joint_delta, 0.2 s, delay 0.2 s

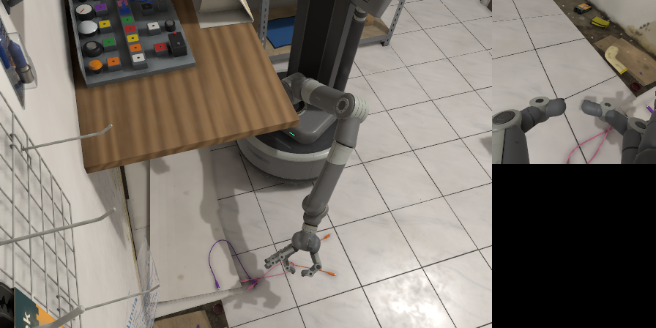R joints -75 56 -39 100 -6 -14 137, 642 491 194, 70 32 -64, 47 -88 8, 22, tips 0 -24 158, 30 124 157, 0 21 160, -30 125 157. Torso joints 60. Base. Camera 1266 690 1806, -45 -35 -82, -65 76 3

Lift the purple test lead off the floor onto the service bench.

R499490499502492507499501t500500500i500500500m500500500r500499500 T471 B500500500
